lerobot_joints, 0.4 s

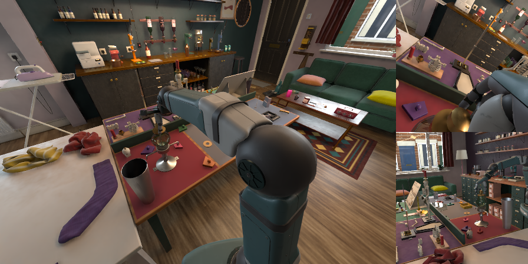R joints -26 9 94 35 16, 572 273 1071, 3 20 -98, 97 23 8, 33, tips 15 13 124, 15 80 125, 6 44 75. Torso joints 491. Camera 25 161 1455, 78 -11 -62, -14 -99 0
{"j1.pos": -25.7, "j2.pos": 8.8, "j3.pos": 93.8, "j4.pos": 34.9, "j5.pos": 15.8, "grip.pos": 35, "thumb_x.pos": 14.8, "thumb_y.pos": 13.3, "thumb_z.pos": 124.2, "index_x.pos": 15.4, "index_y.pos": 79.6, "index_z.pos": 125.1, "middle_x.pos": 6.4, "middle_y.pos": 43.6, "middle_z.pos": 74.5, "t1.pos": 490.8}

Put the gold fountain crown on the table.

{"j1.pos": -24.9, "j2.pos": 5.2, "j3.pos": 100.7, "j4.pos": 26.2, "j5.pos": 31.2, "grip.pos": 35, "thumb_x.pos": 14.8, "thumb_y.pos": 13.1, "thumb_z.pos": 124.2, "index_x.pos": 15.4, "index_y.pos": 79.7, "index_z.pos": 125.1, "middle_x.pos": 5.6, "middle_y.pos": 43.5, "middle_z.pos": 74.0, "t1.pos": 490.8}
